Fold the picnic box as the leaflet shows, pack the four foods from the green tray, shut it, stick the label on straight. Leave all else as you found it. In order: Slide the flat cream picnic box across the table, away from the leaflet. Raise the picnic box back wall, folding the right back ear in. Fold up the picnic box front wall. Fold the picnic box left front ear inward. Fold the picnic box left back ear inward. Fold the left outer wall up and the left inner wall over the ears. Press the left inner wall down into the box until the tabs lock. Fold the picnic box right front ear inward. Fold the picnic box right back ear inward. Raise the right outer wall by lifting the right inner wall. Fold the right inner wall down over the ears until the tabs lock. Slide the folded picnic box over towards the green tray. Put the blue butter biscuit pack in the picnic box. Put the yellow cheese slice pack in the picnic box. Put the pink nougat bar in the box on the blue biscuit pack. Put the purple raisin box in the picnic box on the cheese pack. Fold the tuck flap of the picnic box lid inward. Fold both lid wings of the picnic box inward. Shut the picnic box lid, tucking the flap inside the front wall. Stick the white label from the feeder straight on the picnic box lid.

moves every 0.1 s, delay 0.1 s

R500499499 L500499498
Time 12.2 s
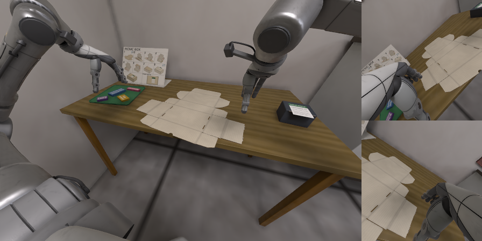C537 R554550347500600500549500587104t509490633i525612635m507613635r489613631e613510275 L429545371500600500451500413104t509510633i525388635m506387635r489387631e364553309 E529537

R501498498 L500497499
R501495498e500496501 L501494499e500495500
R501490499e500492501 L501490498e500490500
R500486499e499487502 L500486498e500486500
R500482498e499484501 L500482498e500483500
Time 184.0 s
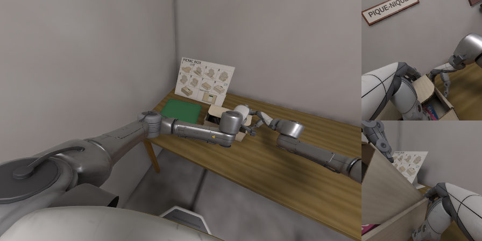C547 R607648384452582530506469595066t512510634i524593636m506591635r488592631e637582265 L583623363537589528450544426092t510503634i525394635m506395635r488397632e463600338 E517547

L506513518493500504500t500493501i500506501m501503501r500499500
L507514518488500507500t501485502i500512502m500507501r500501500
R498499499i502493500 L507514518483500509500t501478502i499520503m500513501r500505501
L506515516481500509500t501471501i499525503m500517501r500507502
Ri502493500 L503520509485500508500t501473501r500507502
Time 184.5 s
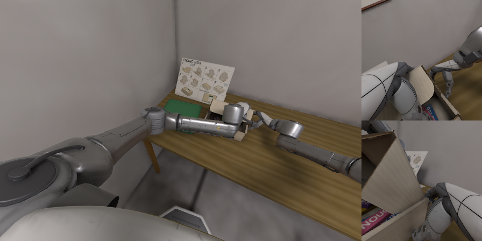C547 R607649385452582530506470595067t512510634i524595635m506591635r488592631e637582266 L586625371533593519448535422099t510501633i525386633m507387634r488389630e468596340 E517547

L499526503491500506500t500480501i499524504m499517502r500507502
Ri502492500 L498532500496501504500t499489501i499520504m499515502r500505502
Ri502491500 L497535499497501504500t499494501i499518504m499513502e501509495
Ri502490499 L498530501495500505500t499496501i499516503r500504501e503502498
Lt499497501i499516504m500513503r500504501
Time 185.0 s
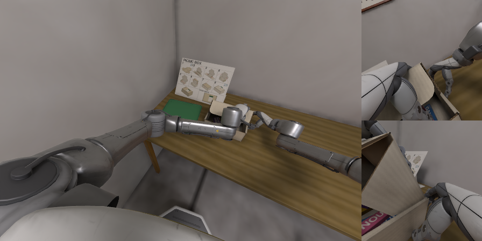C547 R608649385452583530507470595067t512510634i524595635m506591635r488592631e638582267 L587628372535591521449537423097t511498634i526385632m507385633r488386630e468599339 E517547

Ri501491500 Lt500498501i499512503m500510502
Lt500495501m500509502r500502501
L497505498t501485501i499513502m499510501
Ri499493500 L497501497498501502500t501473500i498519502m499513501r500503501
L497497496502501500500t502464498i498525503m499517501r500505501
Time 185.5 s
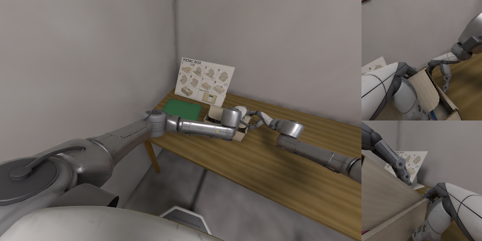C547 R607648384452582530506469595064t512510634i526590635m506591635r488592631e637582265 L587633372532593518448533422091t511497634i526391634m507390634r489389631e468598338 E517547

Ri499497500 L496490492506501498500t500477499i498521502
Ri500504500 L494484489509501496500t499488497i499523500m500518500r500501500
Ri500506500 L493480487507500497500t497496498i499520499m500516500
Ri500506500 L493479487504500498500t496499499i500514499
L493478488502500499500t496500500i500507499m500504500e497494505
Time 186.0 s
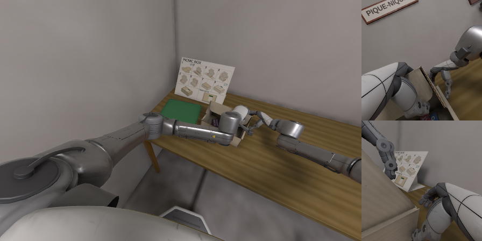C547 R606648384451582530506469595064t512510634i525588635m506591635r488592631e637582264 L585626368537588529449545427047t514475633i525413636m506412635r489393632e464601336 E517547

L493478488t496501500r500499500e498491507
L493479489497500502500t497500500i500502500m500503500e500487508
L493479490492500504500t498499500m500502500r500499499
L494481494488500506500t499498500i500500501r500498499
L495486498485500508500t499498500r500499500
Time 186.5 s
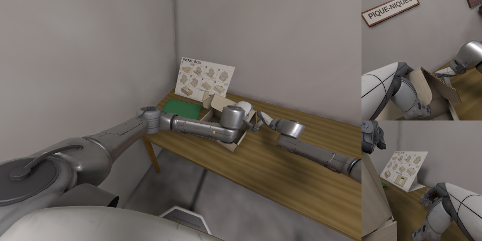C547 R606648384451582530506469595066t512510634i525592635m506591635r488592631e637581264 L581615361535591523447539425049t513483634i525418636m507416636r489392631e463596340 E517547

L497488502483500508500t499497500i500501500r500501500
L499489504483500508500t500497499r500501500
L501492505484499508500t500497499
L503494506484499508500
L504496507484500508500t500495500e519477503
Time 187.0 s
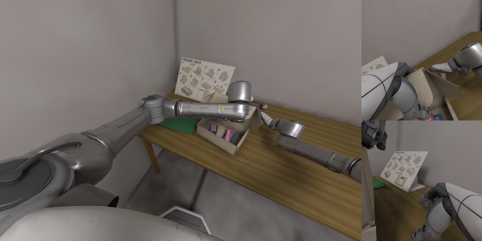C547 R606648384451582530506469595066t512510634i525592635m506591635r488592631e637582264 L581611362520598494444506417055t513486634i525416636m507414636r489392631e468585344 E517547

L504496507486500507500t500495500
L502496505490500505500
L500497502493500504500
L499498500
hold
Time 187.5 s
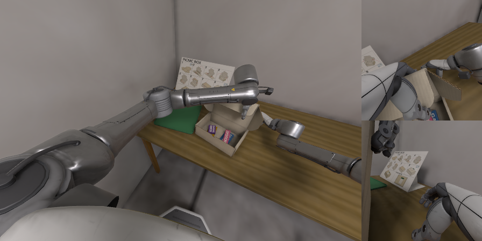C547 R606648384451582530506469595066t512510634i525592635m506591635r488592631e637582264 L582610364510596473444483419057t512487634i525416636m507413636r489392631e475576344 E517547

L498499499500499500500
hold
Lt500496500i500502499m500503499
L499499499t500499500i500501500m500501500
L499500499t500501500i500499500m500499500
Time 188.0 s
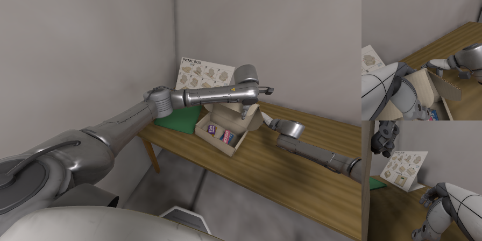C547 R606648384451582530506469595066t512510634i525592635m506591635r488592631e637582264 L582610364510596474445483418057t512487634i526415636m507413636r489392631e475576344 E517547

L499502499r500499500
L498504500r500498500
L498504500t500499500i500501500m500501500r500498500
L498504499t500501500i500498500m500499500r500496500
L498502498t499504500i500493499m500494499
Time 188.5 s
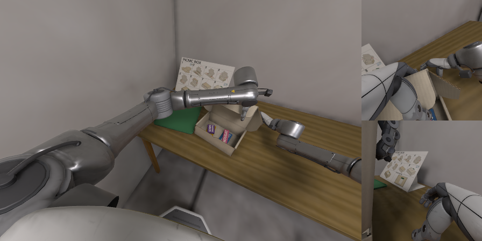C547 R606648384451582530506469595066t512510634i525592635m506591635r488592631e637582264 L582612364510596474445483418064t512491634i526412636m507410636r489390631e475577344 E517547

L497501498t499508500i499486499m500490499
L497499498t498512499i499487499m500489499r500499500
L496498497t498514499i499490500m500491500
L496497496t498513498i500492500m500491500
L497497496t499511497i500492500m500491500
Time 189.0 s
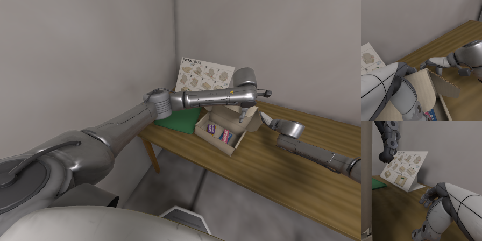C547 R606648384451582530506469595066t512510634i525592635m506591635r488592631e637582265 L581612363510596473445483418097t509509633i525395635m507396635r489387631e475578344 E517547

L497497497i500497500m500493500
L497497497t500502499i500497500
L496497496t500497501
L496497496t501494502
L497497497t501493502
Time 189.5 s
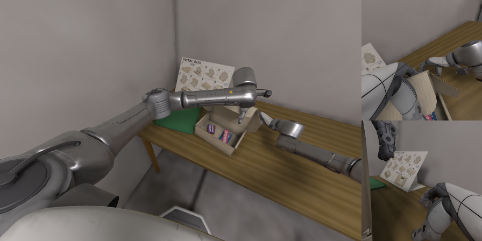C547 R606648384451582530506469595066t512510634i525592635m506591635r488592631e637582265 L580611362510596473445483418104t508515631i525388635m507388635r489387631e473578345 E517547

L497497497t501492502
L496496496t501494502
L495494496
L494489495
L494484493t500499500
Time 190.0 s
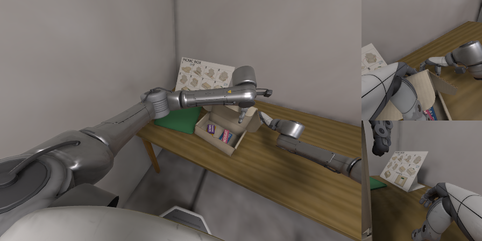C547 R606648384451582530506469595066t512510634i525592635m506591635r488592631e637582264 L579609360510596474445483418103t509507633i525387635m507388635r489387631e472578345 E517547

L493481492
L493480493t499503500
L493477495t499504500e500487504
R499498498500501499500 L493474497e499483505
R502490495499503496500 L491471502500501500500
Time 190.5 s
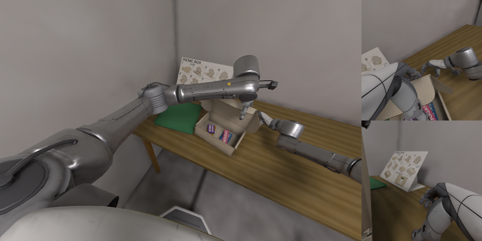C547 R606648384451582530506469595066t512510634i525592635m506591635r488592631e637582264 L576600357510596474445484418104t509509633i525387635m507388635r489387631e470574347 E517547

R506481491498506494500 L489471506500503499500t500497501i500504501m500502500r500502500
R510470486497508491500 L481475512501506499500t501493501i500508501m500505500r500505500
R512463481496509490500 L472481519501509498500t502491500i500510500m500508500r500508500
R512459477494508493500 L465488526501512496500t502491500i500509500m500510500r500510500
R510458474493506497500 L460493532502515495500t500498500i500503500m500505500r500505500
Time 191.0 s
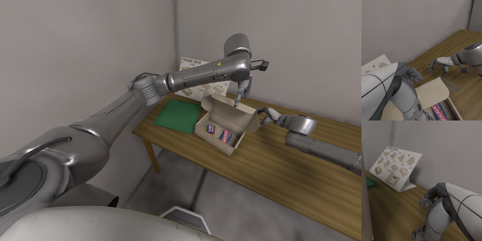C547 R612635377468590530515473595066t512510634i525592635m506591635r488592631e644572257 L566586364510596474436486425088t510501634i525398635m507394635r489394631e463567351 E517547

R509456472493504499500 L461497534501516495500t500497500i500502500m500505500r500505500
R508456471493503501500 L466500533500516494500t500493500i500504500m500501500r500506500
R502458471494501503500e502441486 L471504531498515492500t500501500i500501500r500501500
R494460471495499504500 L474508532497515490500t500501500i500502500m500503500r500502500
R483462473496497505500 L476511533497515490500t500498500i500504500m500505500r500504500
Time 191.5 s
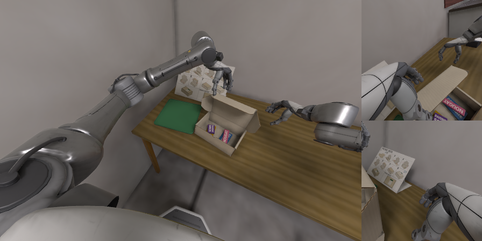C547 R616612362469592523521483596066t512510634i525592635m506591635r488592631e649542246 L548586382514594470415495447080t511497634i525402636m507400635r489401631e444569352 E517547

R472466474497495505500 L478511532497515490500m500505500
R467469475499493506500 L479511531497515490500i500504500m500505500r500505500
R467472478499493507500 L481510529497514491500t500497500i500503500m500504500
R474479483499495505500 L486507520498510494500
R483486489500496503500 L491504512499506496500t500497500
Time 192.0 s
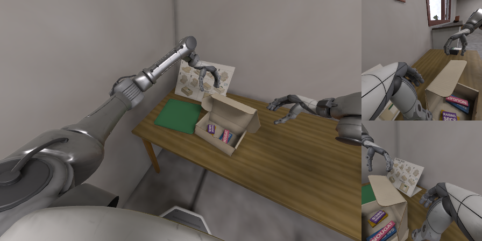C547 R602595349458589517513488598066t512510634i525592635m506591635r488592631e649526236 L538592399521589459405509472069t511493634i525408636m507407635r489408631e445571351 E517547

R490493495 L495502505500503498500t500495500i500503500m500502500
Lt501483498i499511499m500506499
L498499499t500500499i500499500m499500500
Lm500498500
hold
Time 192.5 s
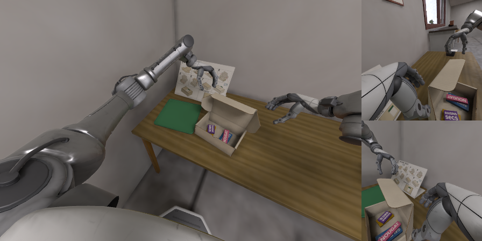C547 R599593347456588515511488599066t512510634i525592635m506591635r488592631e648523235 L536593401521588458404512476057t513485633i524412635m506410635r489408631e447570351 E517547

hold
R498503501499500501500 L500503499t500501501
R498509504 L503508500499500500500
R497516510499500501500 L506516502499500501500
R496523514499499501500 L508522503499500502500
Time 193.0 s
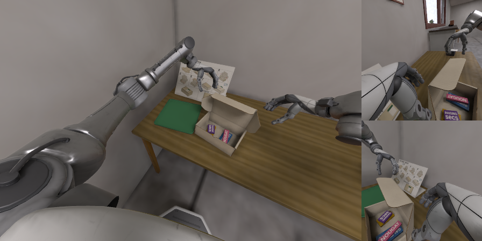C547 R599596348455588514511490599066t512510634i525592635m506591635r488592631e648524237 L538596402521588457404511475066t512490634i525408636m507409635r489408631e449571352 E517547

R496526516498499501500 L510526503498499502500
R494525515498500502500 L510525501498499501500
R490518511 L507518495499500501500
R486510506 L504511489
R483504501500501500500 L501504484500499500500
